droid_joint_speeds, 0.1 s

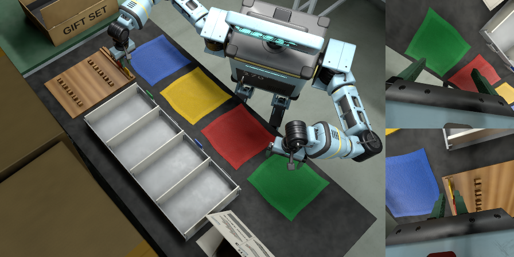R joints 95 125 -81 110 97 -79 -77, 188 -651 105, -1 -1 -100, 89 -46 0, 23. L joints 108 35 -61 107 91 -115 70, 468 171 207, 0 0 -100, 0 -100 0, 110. Torso joints 423. Base. Camera 1140 69 1479, -46 -18 -87, -36 93 0

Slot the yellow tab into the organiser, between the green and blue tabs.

[-0.02, -0.07, -0.31, -0.11, -0.08, 0.30, -0.07, 0.79, 0.00, 0.00, 0.00, 0.01, 0.00, 0.00, 0.01, 0.00, 0.000, 0.000, 0.000, 0.00]
